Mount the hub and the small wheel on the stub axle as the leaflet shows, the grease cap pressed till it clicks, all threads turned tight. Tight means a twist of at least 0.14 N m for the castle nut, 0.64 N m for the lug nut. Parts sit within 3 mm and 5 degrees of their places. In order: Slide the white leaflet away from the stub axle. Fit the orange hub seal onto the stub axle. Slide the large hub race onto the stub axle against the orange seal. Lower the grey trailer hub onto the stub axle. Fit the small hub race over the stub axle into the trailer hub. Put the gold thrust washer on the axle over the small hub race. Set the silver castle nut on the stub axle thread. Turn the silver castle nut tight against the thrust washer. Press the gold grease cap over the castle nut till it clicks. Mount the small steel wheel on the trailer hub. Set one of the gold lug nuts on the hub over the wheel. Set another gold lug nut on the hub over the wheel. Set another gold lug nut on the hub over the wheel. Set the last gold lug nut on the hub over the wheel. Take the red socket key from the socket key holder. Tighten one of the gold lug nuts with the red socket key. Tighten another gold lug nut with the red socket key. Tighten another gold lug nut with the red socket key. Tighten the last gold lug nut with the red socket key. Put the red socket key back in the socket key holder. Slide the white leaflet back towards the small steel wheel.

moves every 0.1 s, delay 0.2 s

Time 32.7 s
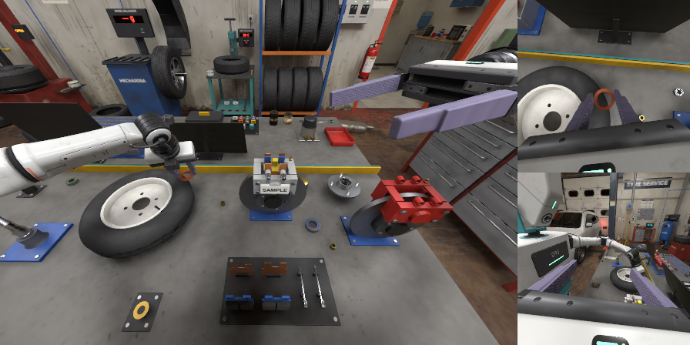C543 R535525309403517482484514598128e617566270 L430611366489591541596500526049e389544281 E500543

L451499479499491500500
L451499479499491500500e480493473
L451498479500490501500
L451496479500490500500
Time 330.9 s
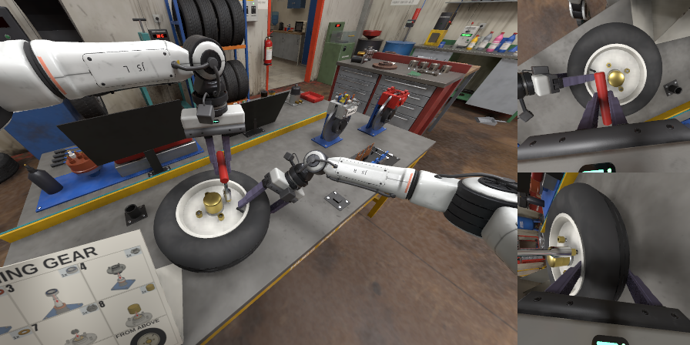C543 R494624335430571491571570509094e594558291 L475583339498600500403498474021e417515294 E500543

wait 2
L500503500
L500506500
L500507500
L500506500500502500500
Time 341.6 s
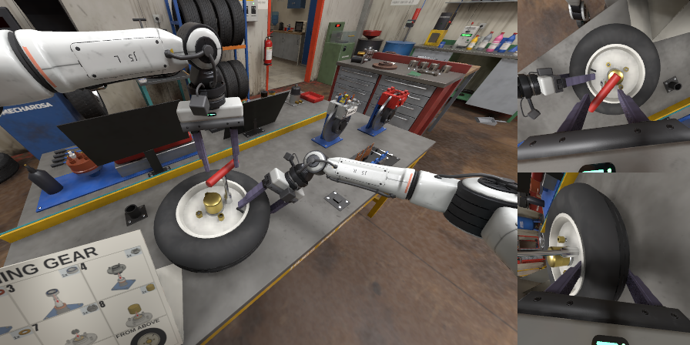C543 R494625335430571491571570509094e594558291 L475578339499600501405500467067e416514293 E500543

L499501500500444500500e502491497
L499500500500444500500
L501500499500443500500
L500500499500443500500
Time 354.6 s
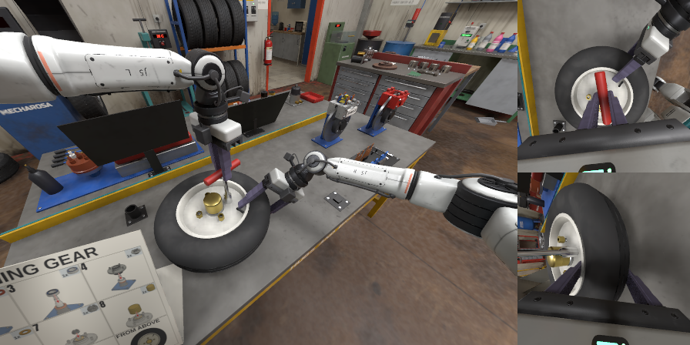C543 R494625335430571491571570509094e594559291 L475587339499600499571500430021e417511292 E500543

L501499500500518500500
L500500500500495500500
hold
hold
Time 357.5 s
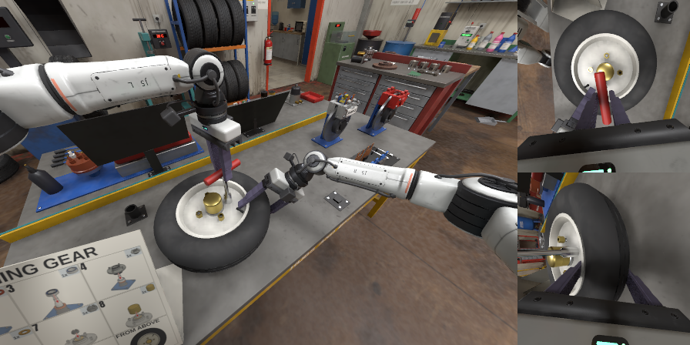C543 R494625335430571491571570509094e594558291 L475587339500600500425500566038e415521295 E500543

hold
hold
hold
hold
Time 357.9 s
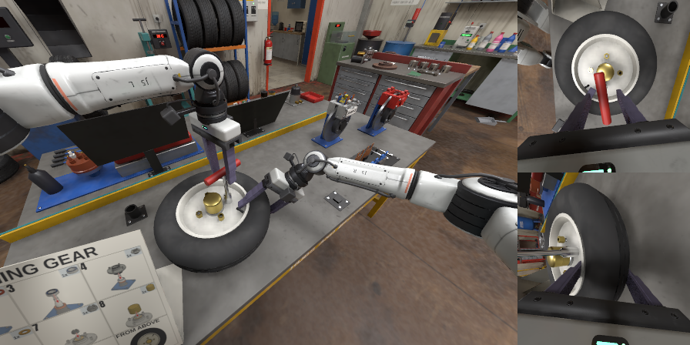C543 R494625335430571491571570509094e594558291 L475587339500600499425501566066e415521295 E500543

hold
L500483500500486500500
L501469500500471500500
L501477500500458500500
L500493500500448500500e500490497
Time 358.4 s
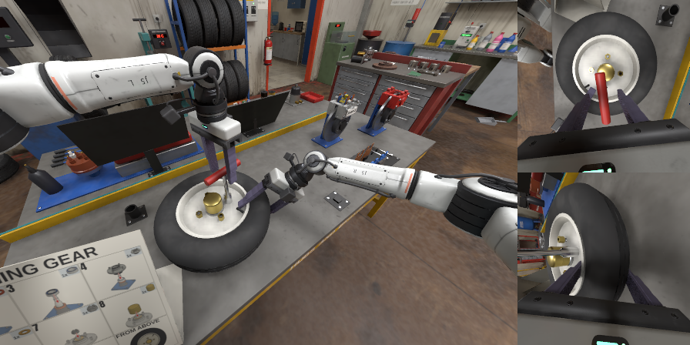C543 R494625335430571491571570509094e594558291 L475584339500600498419501559066e415520294 E500543

L499500501500444500500e500490497
L500500500500443500500
L500500500500443500500
L501500500500443500500
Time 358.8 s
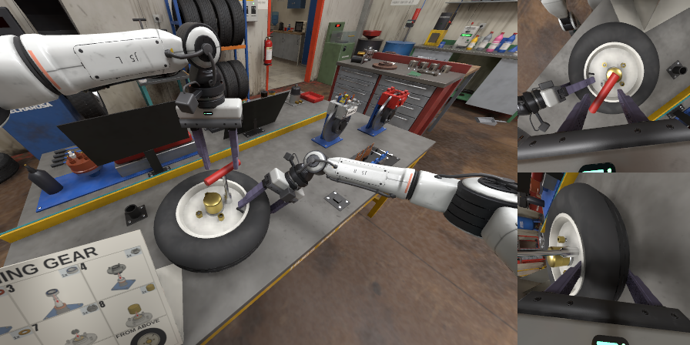C543 R494625335430571491571570509094e594558291 L475578339501600499401501490066e416515293 E500543

L500500500500443500500
L500500500500443500500e501491497
L500500500500443500500
L500500500500443500500
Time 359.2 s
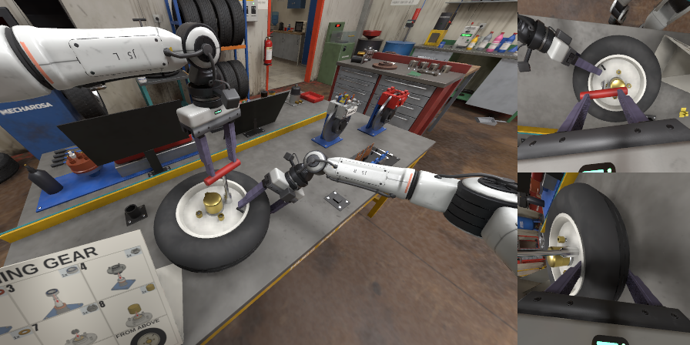C543 R494625335430571491571570509094e594558291 L475578339501600500444500417066e416512292 E500543

L500500500500443499500
L500500501500443499500e503489496
L499500500500443500500
L500499500500443500500
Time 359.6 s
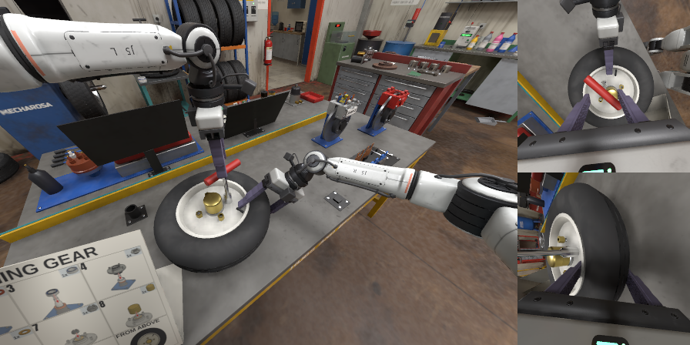C543 R494625335430571491571570509094e594558291 L476578339501600501528500404066e416509291 E500543

L500500500500443500500
L500500500500443500500
L500500500500443500500e507488496
L500500500500443500500
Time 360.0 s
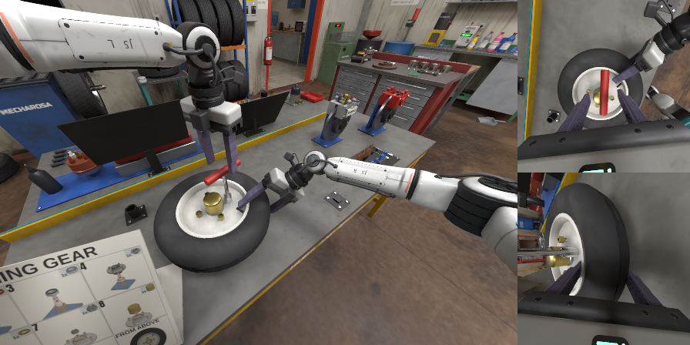C543 R494624335430571491571570509094e594558291 L475578339500600501595500470066e419503289 E500543

L500500500500443500500
L500500500500443500500
L500500500500443500500
L500500500500443500500
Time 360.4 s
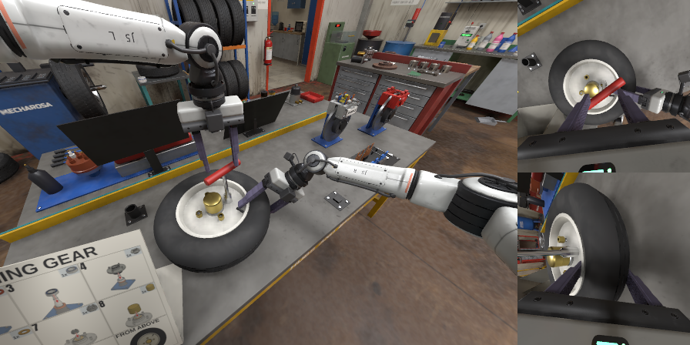C543 R494624335430571491571570509094e594558291 L475578339499600501585500553066e422498288 E500543

L500500500500443500500e506493498
L500500500500445500500
L500500500500456500500
L500500499500469500500
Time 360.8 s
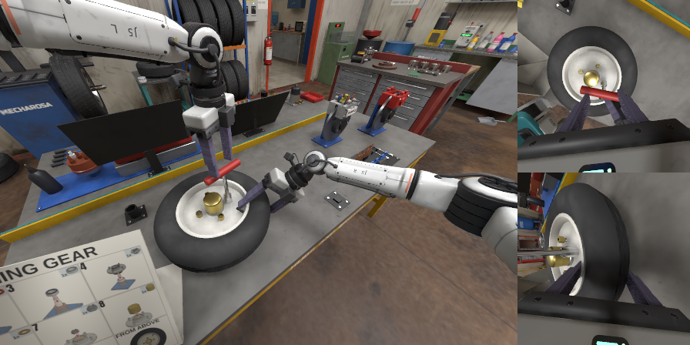C543 R494625335430571491571570509094e594558291 L475578339499600500524500597066e424496287 E500543

L500500500500484500500
L500499500499495500500
hold
L500500500
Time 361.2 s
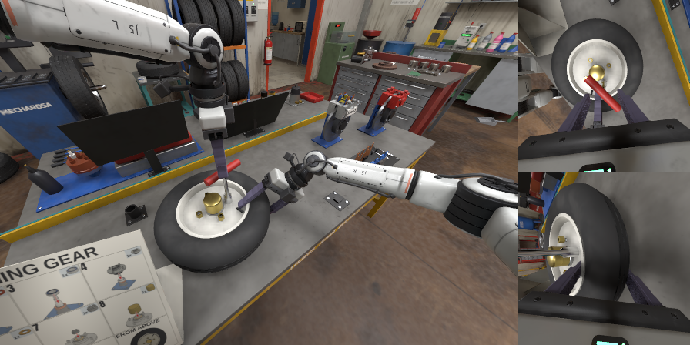C543 R494625335430571491571570509094e594558291 L475579339499600500475500597066e426493285 E500543

L500502500
L500508500501500500500
L500515500502500499500
L500520500
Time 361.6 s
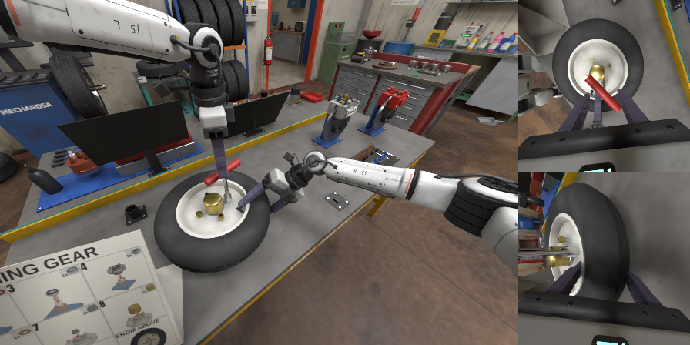C543 R494625335430571491571570509094e594558291 L475579339499600499474501597066e426494286 E500543

L500521500500502500460
L500513500500512500460
L500504500500524500460
L500500500500537499500
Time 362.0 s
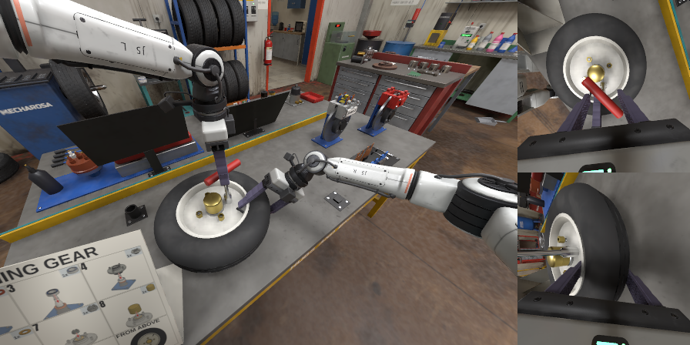C543 R494625335430571491571570509094e594558291 L475587339500600500478500597066e425497288 E500543

L500500500499547499500
L500500500499552499460
L500500499500553500469
L500500499500553499500
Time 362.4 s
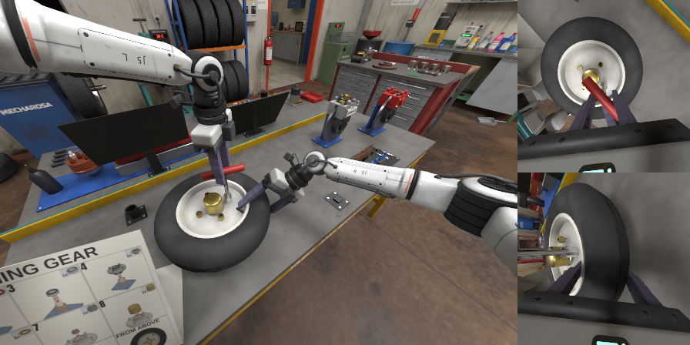C543 R494625335430571491571570509094e594558291 L475588339501600499537501593026e422502290 E500543

L500500500500553499500
L500500500500552499500
L500500500500552499500
L500499500500553499500e499507503
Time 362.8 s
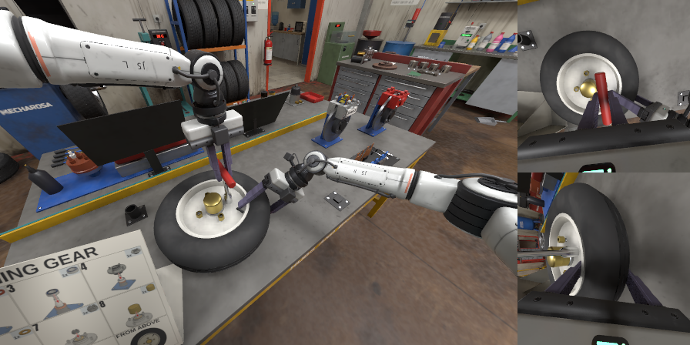C543 R494625335430571491571570509094e594558291 L475588338501600498589500546022e419506291 E500543

L501499500499551499500
L501499499499538499500
L501499499500524499500
L500499499500518499500
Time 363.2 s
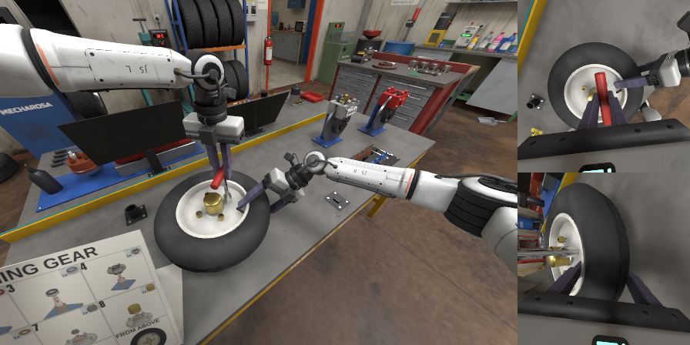C543 R494625335430571491571570509094e594558291 L475587339499600497593500463021e419510292 E500543

L500499499499517499500
L501499499499517499500
L501499499499518500500
L500500500500497500500
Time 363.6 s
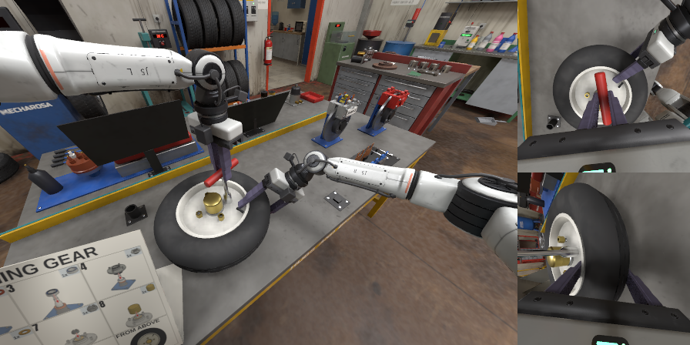C543 R494625335430571491571570509094e594558291 L475587339499600498580499440021e418511293 E500543

hold
hold
hold
hold
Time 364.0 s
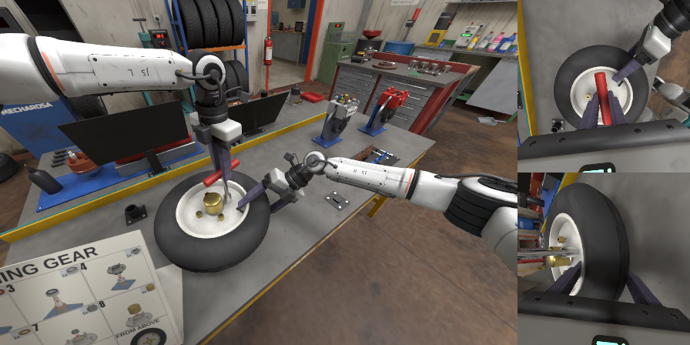C543 R494625335430571491571570509094e594558291 L475587339499600498578499437021e418512293 E500543

L500500500500512500500
L500500500500525499500
L500500500500536499500
L500500500500545499500
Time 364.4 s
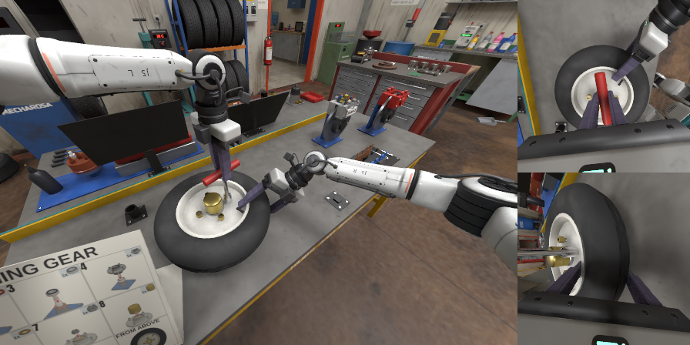C543 R494625335430571491571570509094e594558291 L475587339499600498569499428021e418512293 E500543

L500500500499549499500
L500500500499549498500e498505501
L500500499499549498500
L501500499499549498500
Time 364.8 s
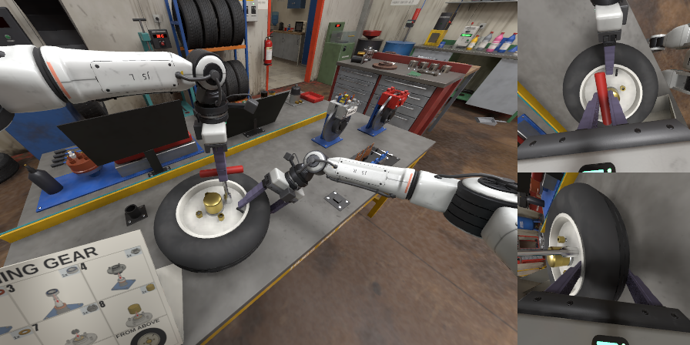C543 R494625335430571491571570509094e594558291 L475587339498600498508498400021e417515294 E500543

L501500499498550499500
L501500499498548499500
L501500499498538499500
L500500499499526499500
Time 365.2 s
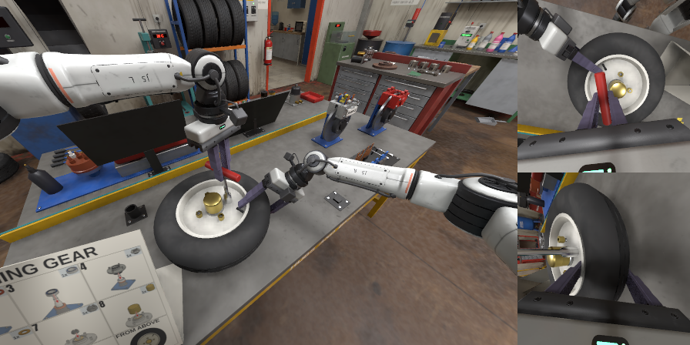C543 R494625335430571491571570509094e594558291 L475587339498600499438498422021e416517294 E500543

L500500499499514499500
hold
hold
L500500499499511499500
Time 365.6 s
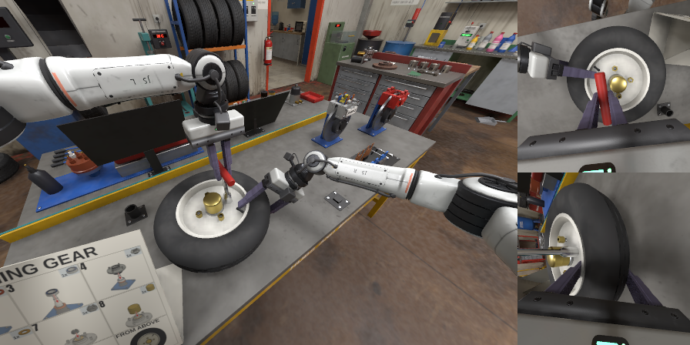C543 R494625335430571491571570509094e594558291 L475587339498600498416498446021e416519295 E500543

L500500499499520499500e500499500
L500500499499523499500
L500500499499522499500
L500500499499515499500
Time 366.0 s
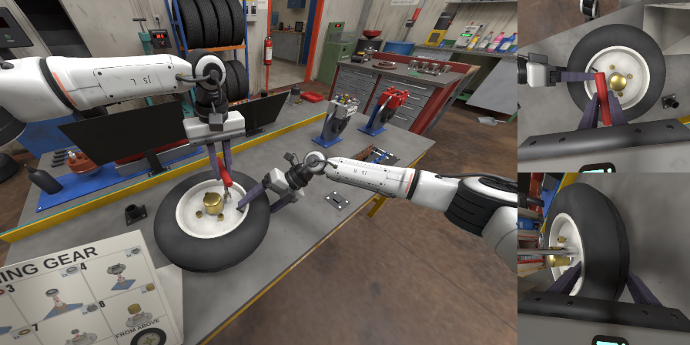C543 R494625335431571491571570509094e594558291 L475587339498600498408498461021e416519295 E500543

L499500499499508499500
L499500500
hold
hold
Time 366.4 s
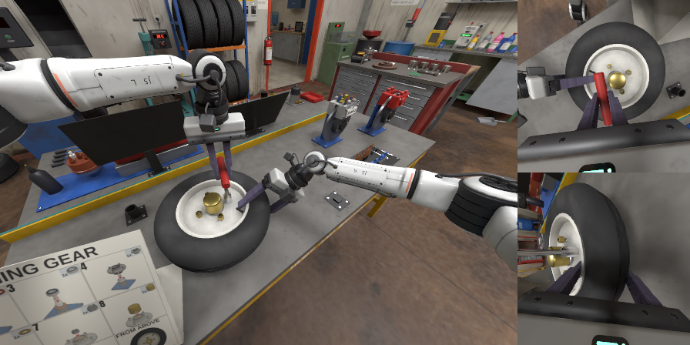C543 R494625335431572491571570508094e594558291 L475587339498600498403498474022e416519295 E500543

L499500500500494500500
L499500500500486500500
L499500501500488500500
hold
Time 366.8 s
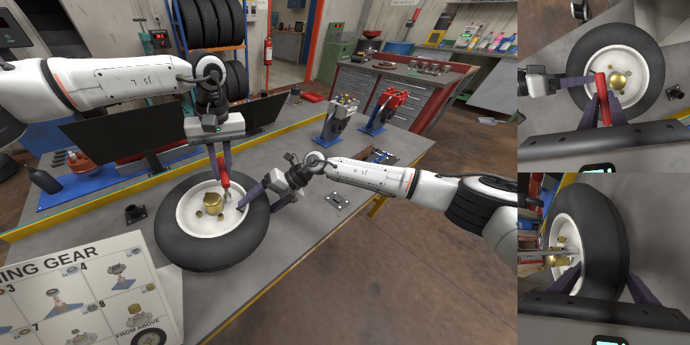C543 R494625335431571491571570508094e594558291 L475587338498600498405498468022e416519295 E500543

L500500501500499500500
hold
L500499500
L500494500
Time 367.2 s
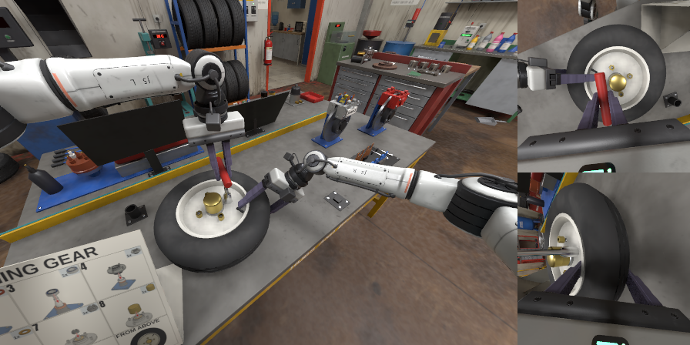C543 R494625335430571491571570509094e594558291 L475587339499600497408498461021e416519295 E500543

L500486500
L501477498500503500500
L502472493500507500500
L504481479500512500500
